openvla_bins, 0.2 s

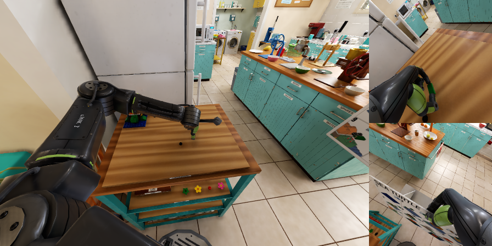R 642 -38 141, -35 53 77, 93 12 34, 0, tips 14 40 124, 18 53 125, 4 53 125, -12 51 121, -27 51 109. L 47 58 645, 0 75 66, -10 66 -75, 16, tips 17 -25 107, 18 -67 108, 7 -45 63, -10 -41 57, -21 -41 52. Base. Head 24 41. Camera 1356, 0 -75 -66

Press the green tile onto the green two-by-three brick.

128 128 128 128 128 128 1 130 128 128 128 128 128 128 128 128 128 129 128 128 128 128 107 121 130 128 106 108 2 128 128 128 128 128 128 128 128 128 128 128 128 127 127 127 128 128 128 128 128
